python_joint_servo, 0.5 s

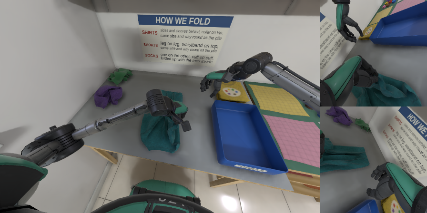R joints 67 50 -58 99 71 -63 1, 563 -157 157, 1 0 -100, 76 65 1, 36, tips 15 22 125, 22 72 126, 4 72 126, -13 73 121, -28 75 109. L joints 45 31 -58 123 33 -78 31, 408 -21 99, 1 -1 -100, -77 64 -1, 0, tips 14 -39 125, 21 -50 126, 4 -48 126, -13 -47 122, -27 -49 109. Torso joints 253. Base. Head 9 43. Camera 131 12 522, 64 11 -76, 15 -99 -2
right.servo_j([1.161, 0.877, -1.013, 1.725, 1.237, -1.097, 0.026])
right.gripper.move(0.036)
right.move_thumb(0.015, 0.022, 0.125)
right.move_index(0.022, 0.072, 0.126)
right.move_middle(0.004, 0.072, 0.126)
right.move_ring(-0.013, 0.073, 0.121)
right.move_little(-0.028, 0.075, 0.109)
left.servo_j([0.780, 0.540, -1.014, 2.148, 0.568, -1.367, 0.538])
left.gripper.move(0.000)
left.move_thumb(0.014, -0.039, 0.125)
left.move_index(0.021, -0.050, 0.126)
left.move_middle(0.004, -0.048, 0.126)
left.move_ring(-0.013, -0.047, 0.122)
left.move_little(-0.027, -0.049, 0.109)
torso.move(0.253)
base.move(0.000, 0.000, 0.000)
head.move(0.151, 0.751)

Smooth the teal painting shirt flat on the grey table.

right.servo_j([1.162, 0.877, -1.013, 1.725, 1.237, -1.098, 0.026])
right.gripper.move(0.035)
right.move_index(0.022, 0.072, 0.125)
left.servo_j([0.717, 0.708, -0.992, 2.165, 0.669, -1.199, 0.388])
left.move_thumb(0.019, -0.074, 0.108)
left.move_index(0.019, -0.029, 0.116)
left.move_middle(0.005, -0.039, 0.121)
left.move_ring(-0.013, -0.048, 0.122)
head.move(0.149, 0.750)
